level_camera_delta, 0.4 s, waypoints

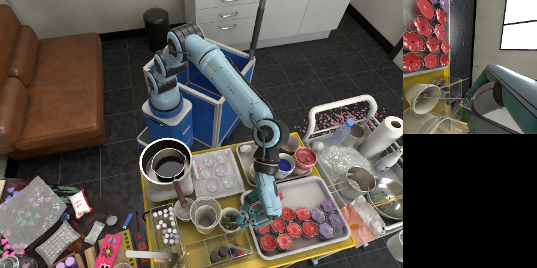R 121 734 199, -64 67 -39, 63 16 -76, 0, tips 19 47 147, 20 60 149, 7 54 74, -12 51 67, -26 50 61. Camera 1784, 0 83 56, 100 0 0

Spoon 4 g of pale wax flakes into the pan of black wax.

R505506495506512507500t505517493i502488496m500499501r500500500l500500500
